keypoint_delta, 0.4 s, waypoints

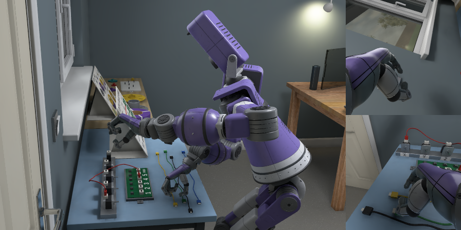R 35 821 1383, 3 85 -53, -100 0 -7, 14, tips 17 26 107, 17 67 108, 6 43 74, -10 40 66. L -197 509 1227, -78 62 -2, 43 52 -74, 14, tips 17 -27 106, 17 -67 108, 6 -44 74, -10 -40 66. Base. Camera 843, 1 32 95, 100 -3 0

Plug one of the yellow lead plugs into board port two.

R499526473504502505495502505t500500500i500499500m500500500r500500500 L500500500502502497498497503t500500500i500500500m500500500r500500500 B500500500
